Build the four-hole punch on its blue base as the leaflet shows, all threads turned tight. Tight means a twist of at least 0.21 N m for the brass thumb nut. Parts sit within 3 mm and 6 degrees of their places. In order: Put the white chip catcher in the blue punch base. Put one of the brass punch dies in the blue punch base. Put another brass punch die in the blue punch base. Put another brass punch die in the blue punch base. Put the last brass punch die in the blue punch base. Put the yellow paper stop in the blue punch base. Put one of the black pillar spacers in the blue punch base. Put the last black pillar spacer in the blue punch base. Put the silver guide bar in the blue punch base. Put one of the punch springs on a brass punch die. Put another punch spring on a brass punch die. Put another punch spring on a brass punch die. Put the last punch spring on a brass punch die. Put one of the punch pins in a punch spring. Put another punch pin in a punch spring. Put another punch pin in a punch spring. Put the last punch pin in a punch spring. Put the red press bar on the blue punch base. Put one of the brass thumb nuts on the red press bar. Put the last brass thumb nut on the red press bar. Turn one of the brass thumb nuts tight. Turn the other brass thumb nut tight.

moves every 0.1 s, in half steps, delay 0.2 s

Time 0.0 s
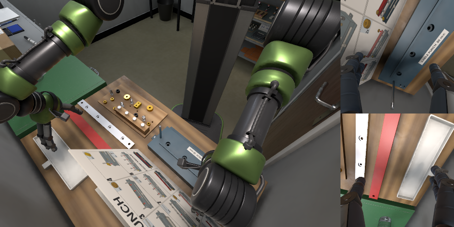C554 R412625322500600500468500405126t500425646i512574647m488574647e456541372 L527625279500600500532500595126t500575645i512426647m488426647e564540332

R503496503 L503498503
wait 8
R503500503499500501500t500501500i500499500m500499500 L503500503499500501500t500499500i500501500m500501500
R503508500489498508500t500509500i500491500m500491500 L503510503490500507500t500491500i500509500m500509500
R501518499477498517500t500512500i500488500m500488500 L503520503479498512500t500488500i500512500m500512500
R503516503464496526500t500511500i500489500m500489500 L507522510464498521500t500489500i500511500m500511500
R507508507454494533500t500510499i500490499m500490499 L513516519454496528500t500489500i500511500m500511500
R514488509454484533500t500511500i500489500m500489500 L524502533447500532500t500489500i500511500m500511500
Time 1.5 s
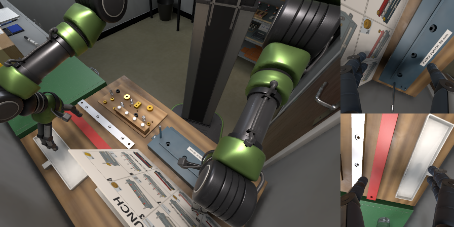C554 R412626321498600497469497405121t500430646i512568647m488568647e458545375 L527626279499600498532503595122t500570646i512431647m488431647e566544335

R525464503462468526500t500511500i500489500m500489500 L538480553446504533500t500489500i500511500m500511500
R533452493477450517500t500512500i500488500m500488500 L554474573453518529500t500489500i500511500m500511500
R533454485494434508500t500511500i500489500m500489500 L571484587469536519500t500489498i500511497m500511497
R529466481507422504500t500511500i500489500m500489500 L581502594481550510500t500489494i500511493m500511493
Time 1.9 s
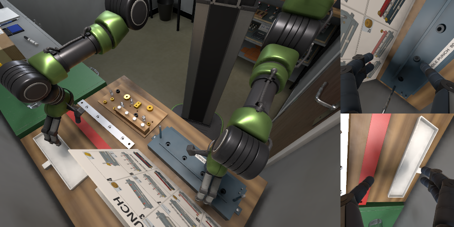C554 R413626321482594471480467408090t500445646i512553647m488553647e470558391 L530628282482594470528534590091t500555646i512447647m488447647e580559357

R524474479516416504500t500511500i500488500m500488500 L585518599489560503500t500488489i500512488m500512488
R520480480518414504500t500512500i500488500m500488500 L589526600493564499500t500488485i500512486m500512486
R519482485517414506500t500512500i500488500m500488500 L591528601497566494500t500489489i500511490m500511490
R516484487517416506500t500512500i500488500m500488500 L594528602500566492500t500489494i500511495m500511495
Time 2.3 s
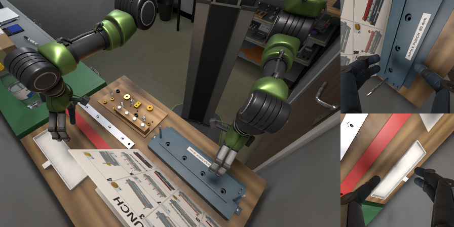C554 R418620318492593465519467408064t500459646i512540647m488540647e474560394 L541627297466586463544550575062t500541641i512461641m488461641e594566380

R514486489515416507500t500513500i500488500m500488500 L594528599504566487500t500490498i500510499m500510499
R513488487515414510500t500513500i500487500m500487500 L592530597506566483500t500489499i500511499m500511499
R511492486514414511500t500504500i500498500m500498500 L591530596507566476500t500492496i500506498m500506498
R509494486513414513500t500513496i500489497m500489497 L591530596509564466500t500497500i500503500m500503500
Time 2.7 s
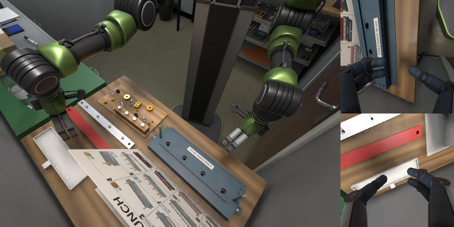C554 R421617316504596473561476424036t500473646i512526647m488526647e474559392 L556632313457587477570548553035t500527630i512475631m488475631e602566396

R507496487511414514500t500504500i500496500m500496500 L588530596509562458500t500494497i500505498m500505498
R507496487508414514500t500512496i500490497m500490497 L585530599508558451500t500486492i500511495m500511495
R506498489507416516500t500523488i500481492m500481492 L584530600503556449500t500498500i500502500m500502500
R504502487505416517500t500503499i500497499m500497499 L582530601499552453500t500504503i500498502m500498502
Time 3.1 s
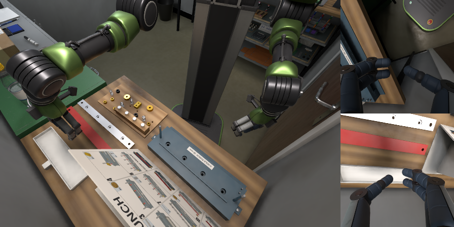C554 R423617314508598482588485455018t500483644i512518646m488518646e476559391 L569637327464593493589536529022t500520628i512481630m488481630e606565406

R506506486504416518500t500492504i500505503m500505503 L579530604496546462500
R503508483503414520500 L571528596495538474500
R502512482501414521500 L557526578495530486500
R499518479500416523500 L540520556496520493500
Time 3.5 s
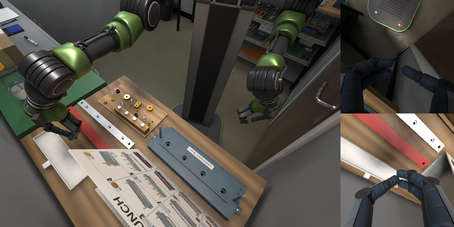C554 R423617311506599491600495507000t500492642i512510644m488510644e478561394 L584643345493600502600507496017t500518628i512484630m488484630e615561415

R497524475500416523500 L522512531
R495532472498426521500
R495536474496440518500
R495532480496458513500
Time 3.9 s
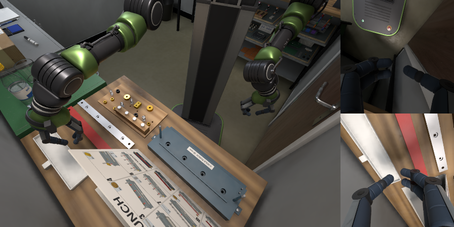C554 R423619308499600493588505548013t500485645i512515647m488515647e480562397 L592646355499600500599501483019t500519629i512483630m488483630e625557421

R499518490497476508500
R500508497
hold
hold
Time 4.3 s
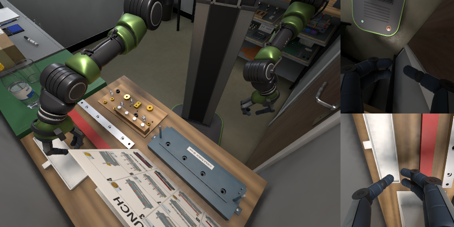C554 R422625304492599490567513573013t500484645i512515647m488515647e480562398 L592646356500600500598500482019t500519629i512483630m488483630e625556421

hold
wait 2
R500498503
R501496504
hold
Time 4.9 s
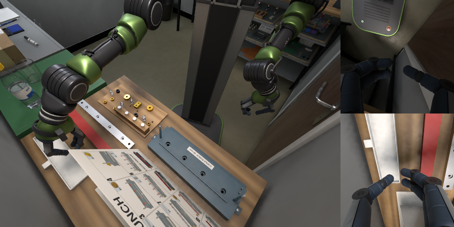C554 R422625303491599490565514575013t500484645i512515647m488515647e480562398 L593646356500600500598500482019t500519629i512483630m488483630e625556421

hold
hold
B500499500
B499491500
B497477500
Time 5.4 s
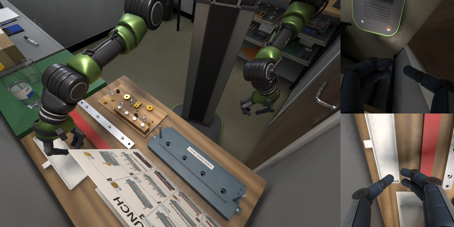C554 R422625304491599490565514575013t500484645i512515647m488515647e480562398 L593646356500600500598500482019t500519629i512483630m488483630e625556421

B496465500
B495461500
B496467500
B498481500
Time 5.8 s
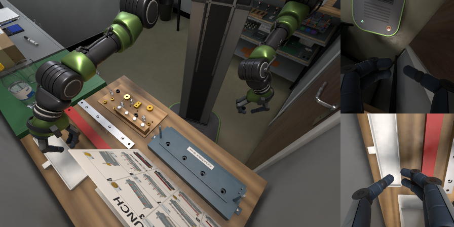C554 R416625307490599490565514575013t500484645i512515647m488515647e472562402 L586647359499600500598501483019t500519629i512483630m488483630e617556425

hold
hold
hold
R503498500
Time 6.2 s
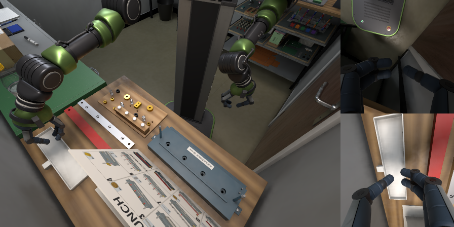C554 R403626313492599489565513575013t500484645i512515647m488515647e463562406 L574646365501600500598499482019t500519629i512483630m488483630e608557429

hold
hold
hold
hold
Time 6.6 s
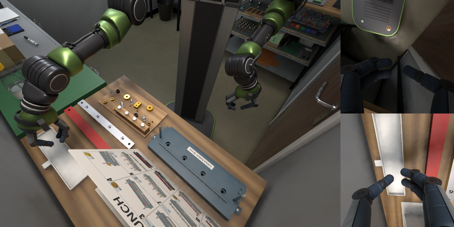C554 R408625311491599490565514575013t500484645i512515647m488515647e464562405 L578647363499600500598501482019t500519629i512483630m488483630e609556429

hold
hold
hold
hold
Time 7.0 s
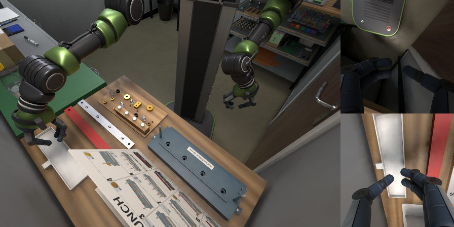C554 R405625311491599490565514575013t500484645i512515647m488515647e463562406 L576646364500600500598500482019t500519629i512483630m488483630e609557429

hold
L499500501
R500510503e500512500 L500512503e500512500
R501528501e500530500 L501528501e500530500
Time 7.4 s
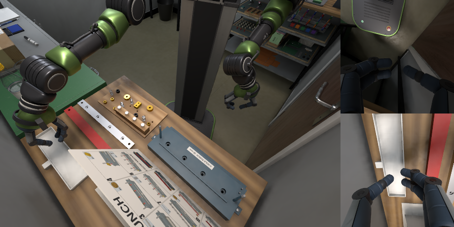C554 R406625311491599490565514575013t500484645i512515647m488515647e464562406 L576646364500600500598500482019t500519629i512483630m488483630e609556429

R501546501e499546499 L501546501e500546500
R501554501e499554499 L501554501e499554499
R501552501e500556500 L501554501e500556500
R501540501e500544500 L501540501e500544500
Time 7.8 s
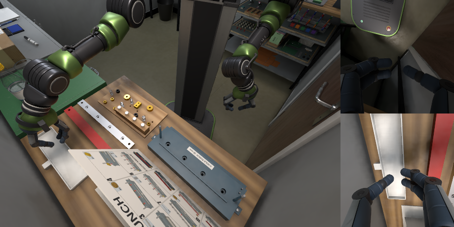C554 R406629311491599490565514575013t500484645i512515647m488515647e464566406 L576650364500600500598500482019t500519629i512483630m488483630e609560429

hold
hold
hold
hold
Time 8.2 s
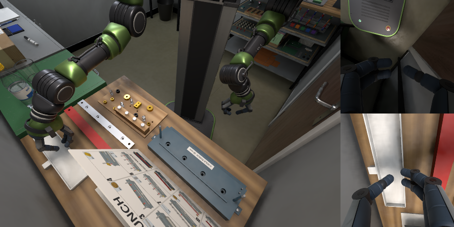C554 R406636311491599490565514575013t500484645i512515647m488515647e464573406 L576657364500600500598500482019t500519629i512483630m488483630e609568429

R492486494
R483478486
R479490481 L499500501
R483510483
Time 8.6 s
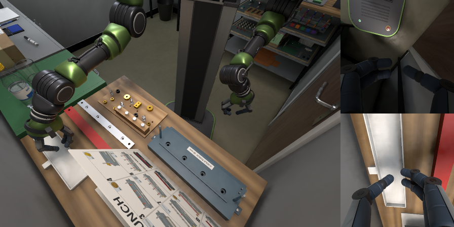C554 R406636311491599490565514575013t500484645i512515647m488515647e463573405 L576658364500600500598500482019t500519629i512483630m488483630e609568429

R489516489
hold
L501500501
hold
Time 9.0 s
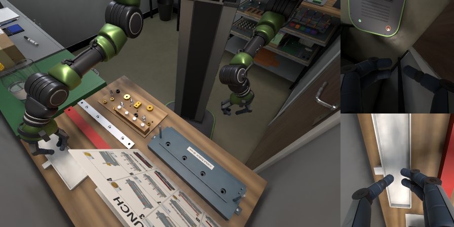C554 R403636308491599490565514575013t500484645i512515647m488515647e461572402 L576658364500600500598500482019t500519629i512483630m488483630e609568429

hold
R500520500
R497540497
R497548497
R497544500
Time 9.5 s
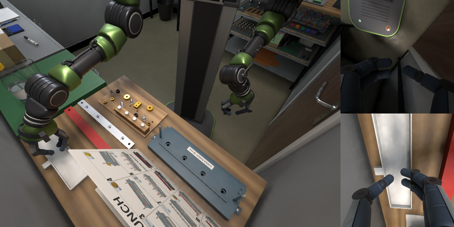C554 R403637308491599490565514575013t500484645i512515647m488515647e461572401 L576658364500600500598500482019t500519629i512483630m488483630e609568429

R500528503
R501514501
R501504501
hold
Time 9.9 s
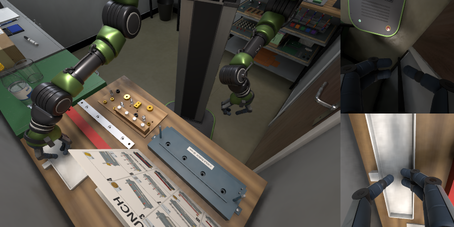C554 R402645307491599490565514575013t500484645i512515647m488515647e460571399 L576658364500600500598500482019t500519629i512483630m488483630e609568429

hold
R507500507
R513500516
R522500526
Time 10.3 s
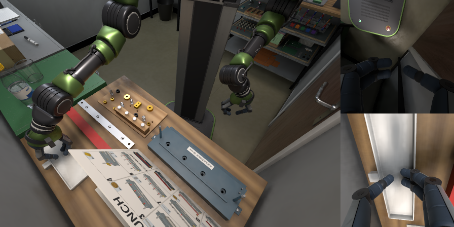C554 R402645307491599490565514575013t500484645i512515647m488515647e459571399 L576658364500600500598500482019t500519629i512483630m488483630e609568429

R529500536
R535500541
R533500540
R524500530
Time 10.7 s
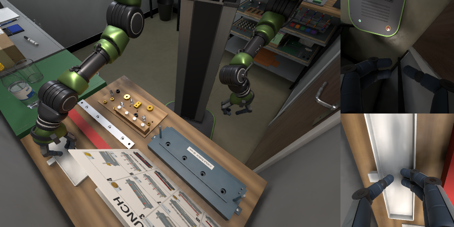C554 R405645311491599490565514575013t500484645i512515647m488515647e462572403 L576658364500600500598500482019t500519629i512483630m488483630e609568429

R513498516
R504482507
R497464497
R479452476506500494500
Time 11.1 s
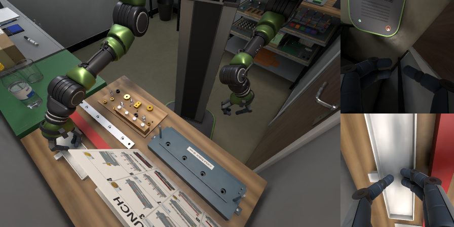C554 R409645315491599490565514575013t500484645i512515647m488515647e465574408 L576658364500600500598500482019t500519629i512483630m488483630e609568429

R460450453513500487500
R450458443517500486500
R451470444517500486500
R467482463
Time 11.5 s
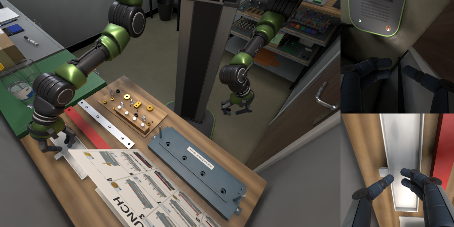C554 R407639312494599492565510575013t500484645i512515647m488515647e463573404 L576658364500600500598500482019t500519629i512483630m488483630e609568429

R482488481506500494500
hold
hold
hold
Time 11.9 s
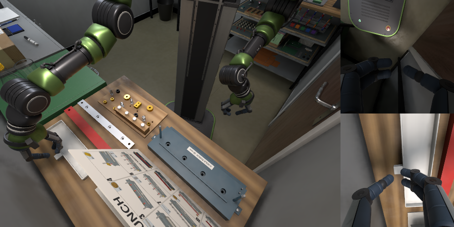C554 R400636305500600500565500576013t500484645i512515647m488515647e455567392 L576658363500600500598500482019t500519629i512483630m488483630e609568429

hold
R501510501t500491500i500508500m500508500
R504522504t500485500i500514500m500514500
R506534506t500487500
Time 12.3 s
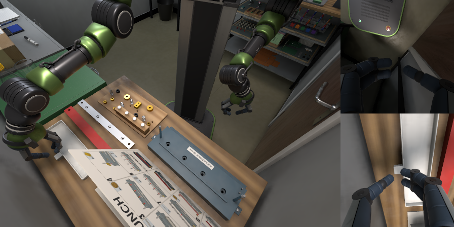C554 R400635305500600500565500576013t500484645i512515647m488515647e455566392 L576658364500600500598500482019t500519629i512483630m488483630e609568429

R506542506
R504544504
R501542504
R501530504
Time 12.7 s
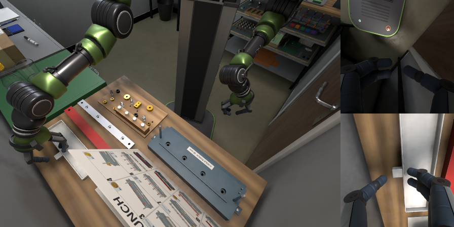C554 R400640305500600500566500576040t500471646i512528647m488528647e455566392 L576658364500600500598500482019t500519629i512483630m488483630e609568429

hold
R501504501
hold
hold
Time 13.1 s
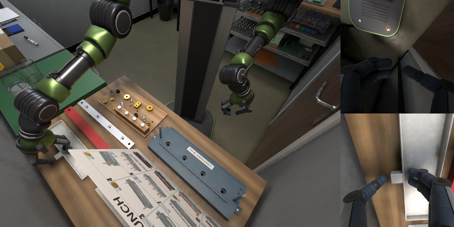C554 R401646306500600500565500576042t500470646i512529647m488529647e454566391 L576658364500600500598500482019t500519629i512483630m488483630e609568429

Rt500504500i500496500m500496500
Rt500505500i500495500m500495500
Rt500505500i500495500m500495500
Rt500505500i500495500m500495500
Rt500505500i500495500m500495500
Rt500505500i500495500m500495500
